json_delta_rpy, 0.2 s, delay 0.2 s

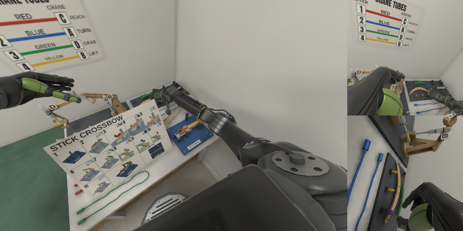R 712 -189 86, 64 -32 -70, 45 90 0, 10, tips 15 29 124, 16 65 126, 7 44 75, -10 40 66, -21 39 60. L 488 132 408, 19 -76 -62, -97 -25 1, 96, tips 15 12 123, 21 -106 124, 4 -106 125, -13 -107 122, -28 -104 102. Base. Head -24 49. Camera 96 -31 624, 60 -27 -75, -41 -91 0

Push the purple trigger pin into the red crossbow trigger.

{}
